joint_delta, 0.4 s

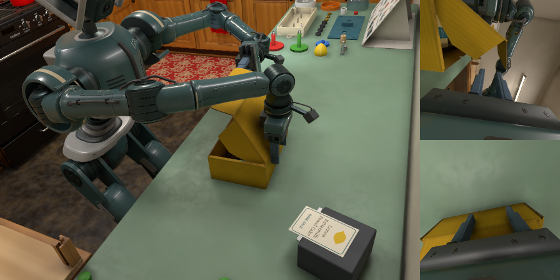R joints 99 1 -106 42 -72 86 36, 600 -36 62, 0 0 -100, 6 -100 0, 69. L joints 80 68 -88 108 0 47 -14, 437 123 183, 5 -100 0, -10 0 99, 24. Torso joints 323. Base. Camera 817 -742 675, -41 68 -61, 90 43 -12

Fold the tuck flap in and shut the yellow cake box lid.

R500500499501499500501500 L714423471404236600597520 B500500500
